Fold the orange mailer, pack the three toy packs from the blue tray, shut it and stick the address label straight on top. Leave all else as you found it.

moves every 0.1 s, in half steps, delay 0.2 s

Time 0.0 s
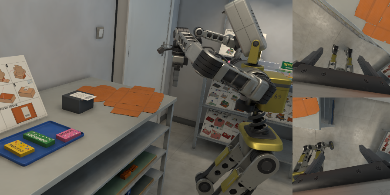C518 R588586707500600500510500599110e659545701 L543580566500600500510500600110e560543498

hold
R500494500 L500494500
R500480500e500482500 L500480500e500482500
R500464500e500464500 L500464500e500464500
R500456500e500456500 L500456500e500456500
R500460500e500458500 L500460500e500458500
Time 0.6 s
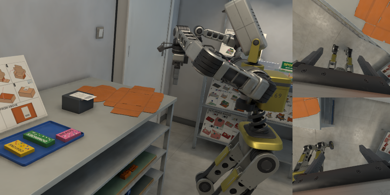C518 R588581707500600500510500599110e659541701 L543576566500600500510500600110e560539498

R500472500e502464499 L500470500e499466498
R500488500
hold
hold
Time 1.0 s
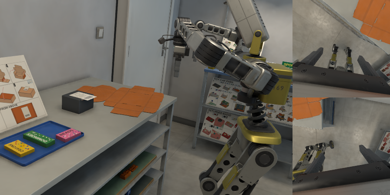C518 R588575707500600500510500599110e659534701 L543569566500600500510500600110e560532498

hold
hold
E503501
E521506
E551514
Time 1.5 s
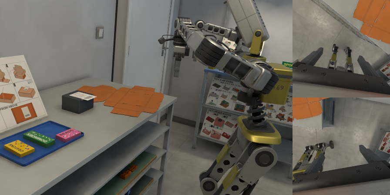C518 R588575707500600500510500599110e659534701 L543570566500600500510500600110e560532498

E584523
E605528
E607529
E589524
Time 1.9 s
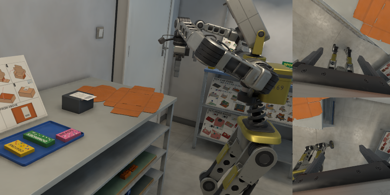C518 R588575707500600500510500599110e659534701 L543570566500600500510500600110e560532498

E557515
hold
hold
hold
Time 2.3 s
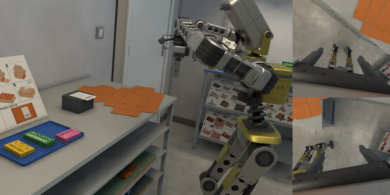C518 R588575707500600500510500599110e659534701 L543570566500600500510500600110e560532498

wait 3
B500500501
B500500509
B500500523
B500500539
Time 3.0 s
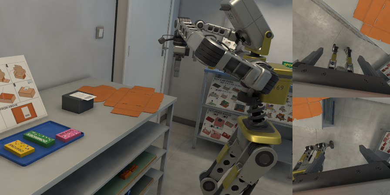C518 R588575707500600500510500600110e658534702 L543570566500600500509500600110e561532497

R498500498 B500500552
L500500498 B500500562
R498500499 L501500498 B500500567
L501500498 B500500569
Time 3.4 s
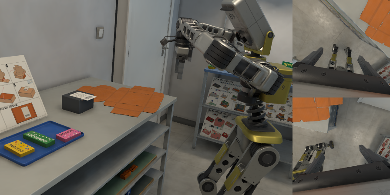C518 R572575699500600500497500600110e639534702 L545570553500600500497500600110e574532486

B500500565
B500500557
B500500546
B500500532
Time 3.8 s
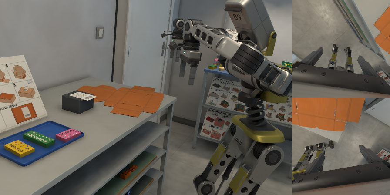C518 R551575684500600500479500598110e620534700 L551570536500600500479500598110e589532476

R502500501 L499500502 B500500516
R503500502 B505500504
B517500499
B531500499
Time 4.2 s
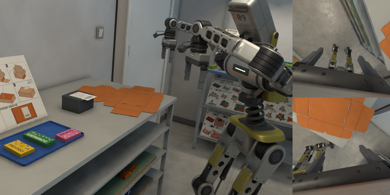C518 R541575674500600500469500595110e607534697 L556570526500600500469500595110e599532471

B544500500
L496502500 B554500500
B558500500
B558500501
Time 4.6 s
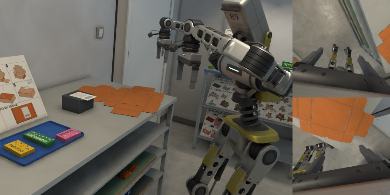C518 R527575670500600500469500595110e591534692 L542570522500600500469500595110e582532466

B553500501
B545500500
B533500500
B518500500
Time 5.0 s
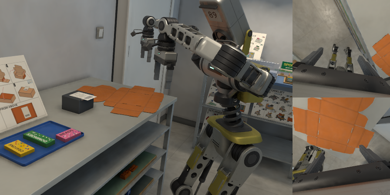C518 R506575663500600500469500595110e573534686 L521570515500600500469500595110e564532460

B505500498
B499500491
B498500482
B500500471
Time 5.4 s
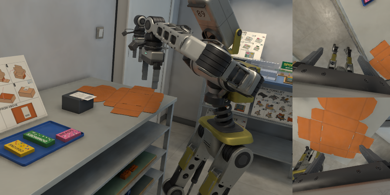C518 R497575660500600500469500595110e564534683 L511570513500600500469500595110e555532458

R499500502 B501500461
R501500503 L499500502 B501500452
B500500444
R502500501 B500500437
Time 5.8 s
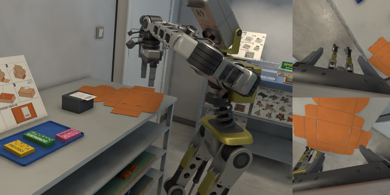C518 R506575668500600500477500597110e574534686 L508570520500600500477500597110e547532462

B500500431
B500500426
B500500423
B500500421
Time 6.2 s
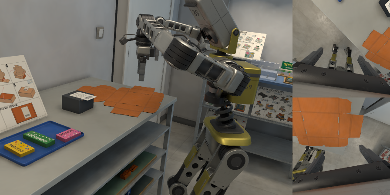C518 R530575686500600500499500600110e605534688 L501570541500600500498500600110e523532478

L500500502 B500500420
R502500500 B500500420
L500500500 B500500423
R500500500 B500500426
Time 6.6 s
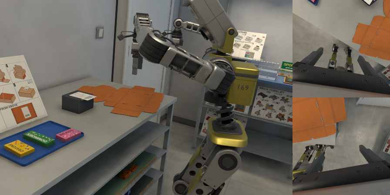C518 R558575698500600500520500598110e627534685 L498570562500600500519500598110e509532493

B500500431
B500500437
B500500444
B500500452
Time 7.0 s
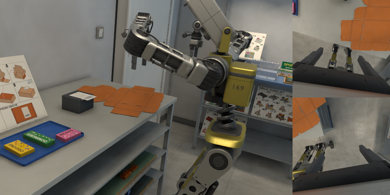C518 R592575704500600500543500590110e659534673 L501570587500600500543500590110e493532520

R498500501 L499500498 B500500461
B500500471
R497500499 B500500481
L499500498 B500500491
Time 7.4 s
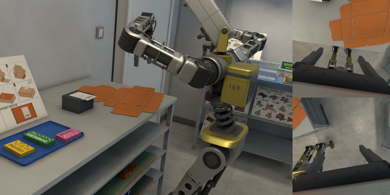C518 R610575704500600500554500584110e670534666 L505570599500600500554500584110e489532531

R497500499
hold
hold
hold
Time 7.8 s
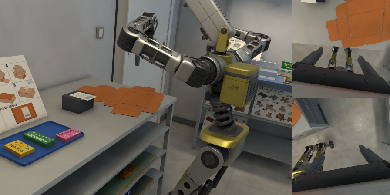C518 R614575703500600500557500582110e673534664 L506570602500600500557500582110e488532535

L510528498502490499483
L520562497504478499460
L529590493506468498471
L534606494507462497474
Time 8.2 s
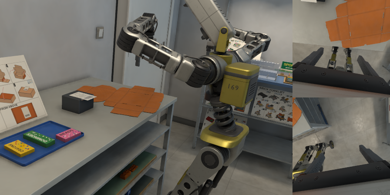C518 R614575704500600500557500582110e673534664 L507574602500600501553499585079e487535534

L534614494509464496500
L530616495507470495492e489546493
L522614496505478496500
L514608497504484499500
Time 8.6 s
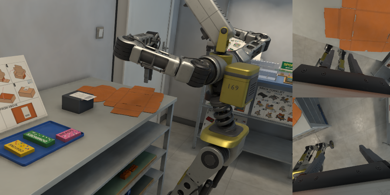C518 R614575704500600500557500582110e673534664 L514594601501600506532494595044e485542532

L506584498
L502554499
L500526500
hold
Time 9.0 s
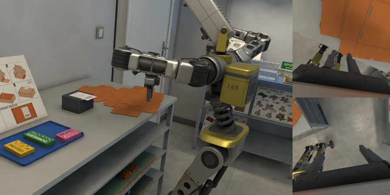C518 R614575704500600500557500582110e673534664 L517618600502600508519491598036e483554532

hold
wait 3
R498502501500498500500
R498506505502496499500
R495510508504492500500
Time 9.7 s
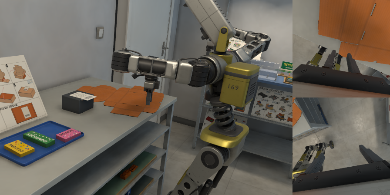C518 R614575704500600500557500582110e673534664 L517620600501600509520491598036e483554532

R492516514505486502500
R490522519507480502500
R487528522509476501500
R483532523511470500500e495524515
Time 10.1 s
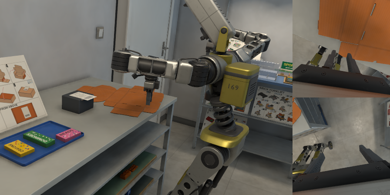C518 R613577705499600503552498585110e673535665 L517620600501600509520491598036e483554532

R478536527513464500500e494528517
R473540531516458498500e490526519
R467542532519454499500e491524516
R461544532521448499500e491526516
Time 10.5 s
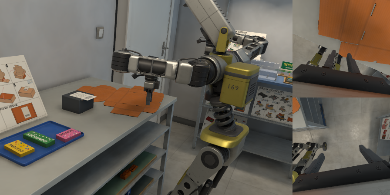C518 R610584711498599510532491594110e672540668 L517620600501600509520491598036e483555532

R456546531524442495500e486530520
R447548530526436495500e484532521
R437546530529430493500e481532522
R426542526533424492500e477534524
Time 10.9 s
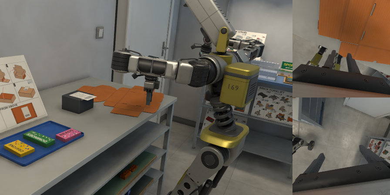C518 R600595718492596525487474596110e668548673 L517620600501600509520491598036e483554532

R415536519538418492500e475536524
R403530515543414490500e472538523
R390522507550410490500
R375512498557404492500
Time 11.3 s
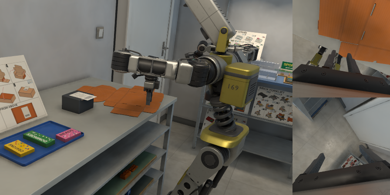C518 R586604723481590539442458570110e664553677 L517620600501600509520491598036e483555532

R361494488568400494500e460534524
R350472477578400498500e453528524
R346448466585404504500e450526521
R352430453591410509500e451526518
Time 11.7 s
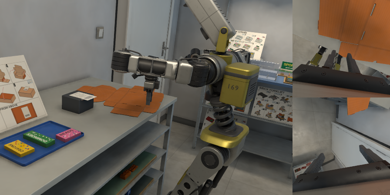C518 R559606723453572551414449494110e656562682 L517620600501600509520491598036e483554532

R367418441593416514500e454518515
R382410431592420519500e458510514
R401414420591424519500e457508512
R421428410588428518500e461504510
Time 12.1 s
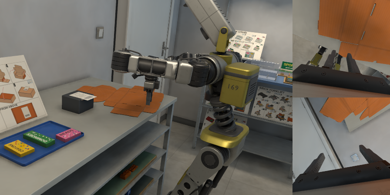C518 R527592714417536542449479417110e645567687 L517620600501600509520491598036e483554532

R441446405585432517500
R459468402583434511500
R474494403584436507500
R486516407582436503500
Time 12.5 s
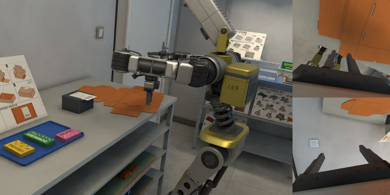C518 R508576692400506498504545411110e634568689 L517620600501600509520491598036e483555532

R497540418580438498500e459500505
R510556434576440493500e463500503
R518570452575442489500e465496503
R527576470572446486500e465492503
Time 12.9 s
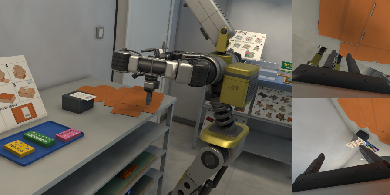C518 R506581673411519459535586464110e626567690 L517620600501600509520491598036e483554532

R532578488568448481500e468490501
R537576507562452479500e468486501
R541568523559456476500e472488500
R543562535554460473500e474488499
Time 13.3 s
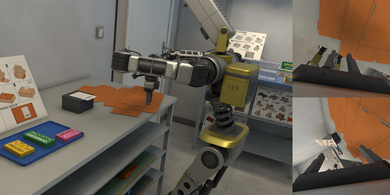C518 R511596667432550446547586521110e621566691 L517620600501600508520491598036e483555532

R543552541550464473500e470488499
R544542548545468472500e476488498
R541530551540474474500e476492498
R538522550536478476500e482492498
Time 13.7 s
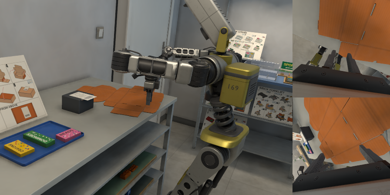C518 R522610676463583459546555570110e613563691 L517620600501600509520491598036e483554532

R535514547532480477500e482490498
R531508544528484477500e484492497
R527504537523488481500
R520502531518492485500
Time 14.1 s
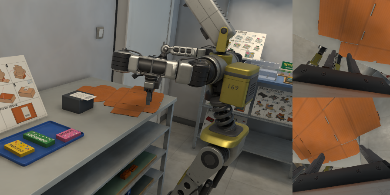C518 R530615686485596478540526588110e609561690 L517620600501600509520491598036e483555532

R516498526514494486500
R513498517509494490500
R507498508505496496500
hold
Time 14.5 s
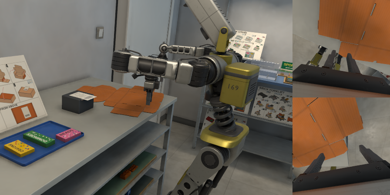C518 R534615693497599490536510593110e607559690 L517620600501600509520491598036e483555532

R501500502
hold
hold
R499510498500500500484 L500504500
R499520498499502498460 L501508502
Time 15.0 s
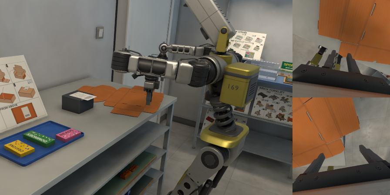C518 R535615694498600491535509593110e608559690 L517620600501600509520491598036e483555532

R499532498499502498463 L501514502
R500540500500500500464 L499520503
R499542498 L500526504
R501542497502500499500 L501530504
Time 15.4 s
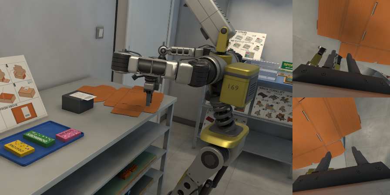C518 R535621693498600491536509593036e607562690 L517623601501600508520491598036e483556533

R501542497 L501536504499500498500
R500540496 L500538504
R499528496 L501530504
R498514494 L502518506
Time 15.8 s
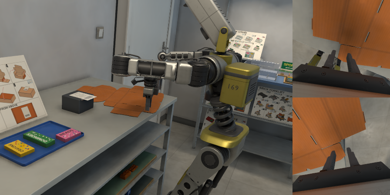C518 R535630693499600492536508593035e606565689 L517630602502600508520492598036e483560534

R496504491 L504508509e502500512
R497502486e499504498 L503502514e499496515
R498500484 L502500516e502494516
R499500485 L501500515e503502514
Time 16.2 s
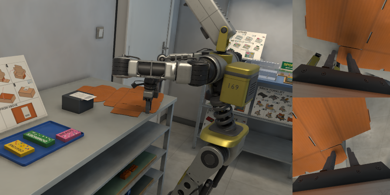C518 R534632691499600492536508593035e606566689 L518633604502600508520491598036e484561537

R497498493 L502500510e500500506
R499502496
hold
hold
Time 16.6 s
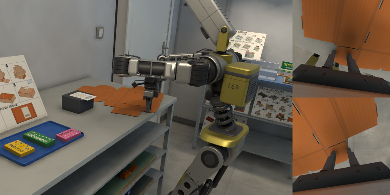C518 R534632689499600492536508593035e606567689 L518633606502600508520492598036e484561539

L500500500
R501500502
R501500515498500501500 L500500500501498502500
R502500527 L499502498
R501504521498500501500
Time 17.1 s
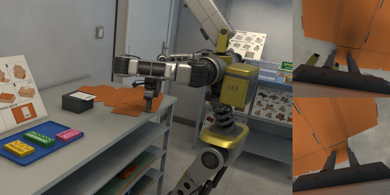C518 R534632689499600492536508593035e606567689 L518633606502600508519491598036e484561539

R500506506 L500504500
R499504496
R497502493 L501504504
R496500489 L500504506
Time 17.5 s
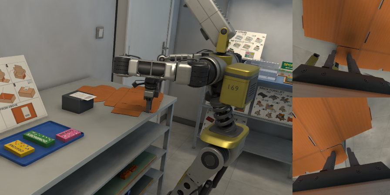C518 R534633692498600491536509593035e606568689 L518633606501600509519491598036e484561539

R498500488 L501504508
R498500490
R497500493
hold
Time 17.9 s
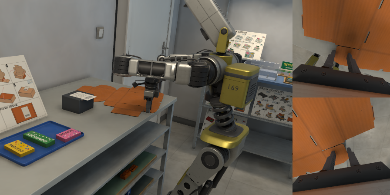C518 R534633691498600492536508593037e606568689 L518633606501600507519493598037e484561540

L501504508
R499500492 L500504506
R508498482 L498500501504504499500
R519498471 L493498494506510498500
R531498458498502501500 L490498485506516500500
R539500449499506503500 L487498482504520500500
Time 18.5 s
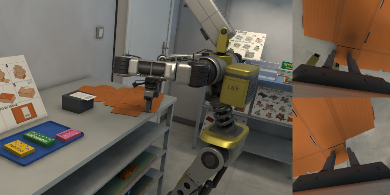C518 R535633690498600492536508593037e608567690 L518633605502600507521493598037e484561538

R545500443497510503500 L486498480502522499500
R546500440496512501500 L483498478502524499500
R546498436496514501500e541492502 L484498480504524499500
R544498434496514501500 L484498480504524499500
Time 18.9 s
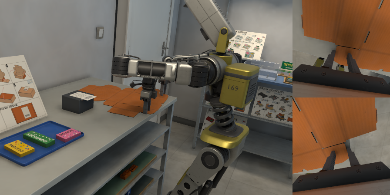C518 R544633680497600493541508591037e618567691 L514633599503600507535493594037e483560531

R539494438496516501500 L485494484504524499500
R534492442496518500500 L487490488504522499500
R527484452496516501500 L492482495504518499500
R517476459496512501500 L497474499502514499500
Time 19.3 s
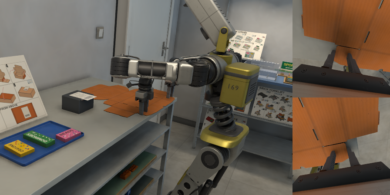C518 R554632668496600493551508586037e625566691 L510632594504600507550492586037e483559525

R507472472 L502470506
R497472482 L506472511
R492474484 L509472514
R491478488496500501500 L509476512506502498500
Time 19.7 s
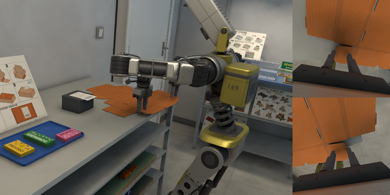C518 R557627662495600493557508582037e627564691 L509627593504600506557493582037e483556524

R503492503489500506500 L499492496511502494500
R513510518483500513500 L487512482517500489500
R515526522478500515500 L485526478522500485500
R509534514478500515500 L491532486522500485500
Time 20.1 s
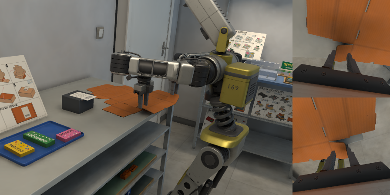C518 R557624662492599489557514581035e632564690 L509624593507599511557487581036e483557517

R504530505483500513500 L496530495517500487500
R499520498490502508500 L501522502510500492500
R494510489 L508510510
R487500483498500501500 L513500517504500499500
